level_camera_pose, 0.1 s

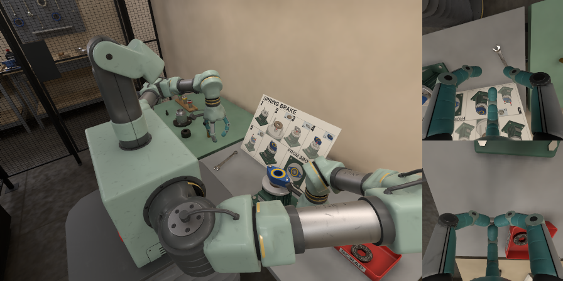R 240 681 454, 0 100 0, 100 0 6, 8, tips 0 -13 132, 10 6 132, -9 5 132. L -34 558 848, 0 100 -1, -74 1 67, 44, tips 0 30 147, 26 -15 146, -26 -15 146. Base. Camera 758, -6 57 82, 99 10 0
R560670363500600500600500506008t500500500i500500500m500500500 L491640462500600499426501567044t500500500i500500500m500500500 B500500500

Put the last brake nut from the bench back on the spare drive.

R559655366500600500596500527000t500506496i492496494m508495494 L491640462500600499426501567045
